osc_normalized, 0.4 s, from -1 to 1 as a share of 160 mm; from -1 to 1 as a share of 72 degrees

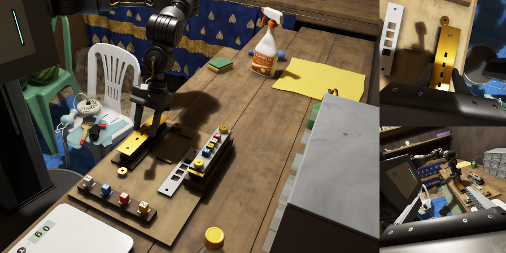R 364 -262 331, -4 98 -20, 100 3 -2, 110. L 471 217 63, 9 -39 -91, -97 -23 0, 46. Camera 1031 -273 655, -49 62 -61, 76 65 5

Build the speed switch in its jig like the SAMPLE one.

[0.000, 0.000, 0.000, 0.000, 0.000, 0.000, -1.00, -0.001, 0.001, -0.059, 0.000, 0.000, 0.000, 0.35]
